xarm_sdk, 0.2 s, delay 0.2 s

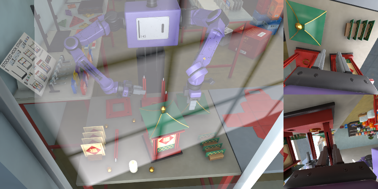R 428 -80 115, -1 97 -26, -100 -1 0, 17. L 620 155 182, 0 0 -100, 100 1 0, 36. Base. Camera 1348 -94 971, -72 0 -69, 4 100 -4
right.set_servo_cartesian([427.7, -80.0, 115.5, -179.7, 75.2, -89.1])
right.set_gripper_position(154)
left.set_servo_cartesian([619.6, 154.8, 181.7, -179.9, 0.2, 90.8])
left.set_gripper_position(327)
base.move(0.0, 0.0, 0.0)

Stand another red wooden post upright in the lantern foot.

right.set_servo_cartesian([427.4, -80.2, 108.7, -179.8, 75.2, -89.1])
right.set_gripper_position(0)
left.set_servo_cartesian([619.6, 154.9, 181.6, -179.9, 0.2, 90.8])
